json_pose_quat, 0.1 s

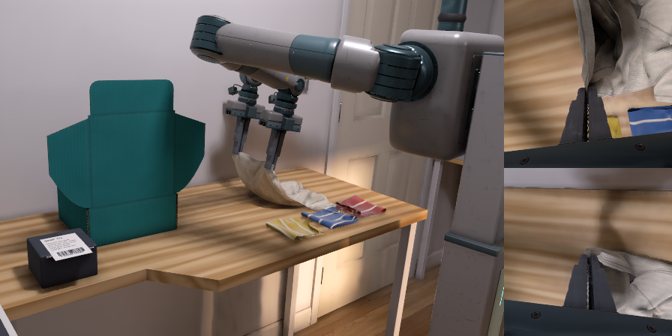R 685 76 146, 4 16 -99, -23 -96 -17, 4. L 497 121 147, 9 15 -98, -23 -96 -17, 3. Base. Camera -434 1235 547, 64 -71 -27, -73 -68 6
{"right": {"position": [0.685, 0.076, 0.146], "rotation": [0.083, -0.989, 0.119, -0.009], "gripper": 0.004}, "left": {"position": [0.497, 0.121, 0.147], "rotation": [0.082, -0.989, 0.122, -0.036], "gripper": 0.003}, "base": [0.000, 0.000, 0.000]}

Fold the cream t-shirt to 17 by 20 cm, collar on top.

{"right": {"rotation": [0.084, -0.989, 0.118, -0.009], "gripper": 0.000}, "left": {"position": [0.498, 0.121, 0.147], "gripper": 0.004}}
